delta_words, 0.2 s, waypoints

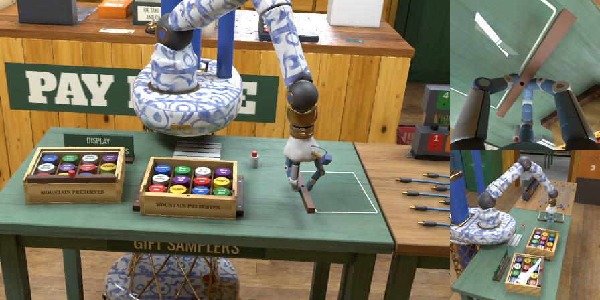R 227 706 1278, 8 100 1, -99 8 -8, 11, tips 0 -19 145, 6 9 141, -5 9 141. Base. Camera 760, 2 43 90, 100 -4 0

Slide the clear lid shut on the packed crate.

R left 25 up 44 near 19 ccw 7 close 11t500525486i483484485m518483484 B500500500
